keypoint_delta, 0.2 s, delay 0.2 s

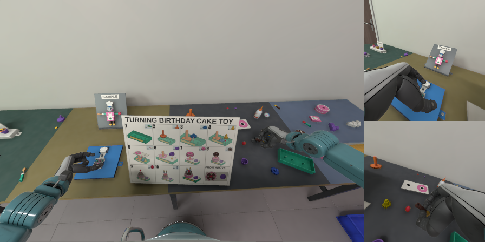R 367 530 344, -36 93 8, 23 0 97, 0, tips 18 35 106, 19 56 107, 6 44 69. L -351 503 241, 47 67 57, 77 1 -64, 33, tips 15 -13 125, 15 -80 126, 6 -44 74. Base. Head 0 48. Camera 605, 0 74 67, 100 0 0

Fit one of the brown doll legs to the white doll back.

R509474448451469534457469532t500502500i500498499m500500501 L500500500504501497497500503t500500500i500500500m500500500 B500500500 E500500
